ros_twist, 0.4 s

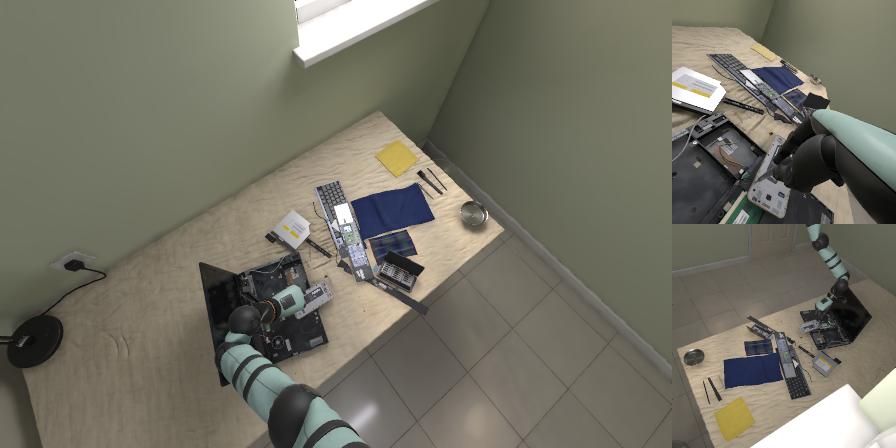R 420 13 876, 7 -2 -100, -9 -100 1, 0, tips 15 38 124, 21 53 126, 5 51 124, -12 43 55, -28 40 51. Base. Camera 246 -34 1777, 30 -22 -93, -59 -81 0

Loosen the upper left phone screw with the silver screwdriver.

twist: {linear: {x: 0.002, y: 0.004, z: -0.002}, angular: {x: -0.09, y: 0.05, z: 0.45}}
gripper: {position: 0.000}
thumb: {thumb_x: 0.000, thumb_y: 0.005, thumb_z: -0.002}
index: {index_x: 0.000, index_y: -0.005, index_z: -0.002}
middle: {middle_x: 0.000, middle_y: -0.002, middle_z: 0.000}
ring: {ring_x: 0.000, ring_y: 0.000, ring_z: 0.000}
little: {little_x: 0.000, little_y: 0.000, little_z: 0.000}
cmd_vel: {linear: {x: 0.000, y: 0.000}, angular: {z: 0.000}}
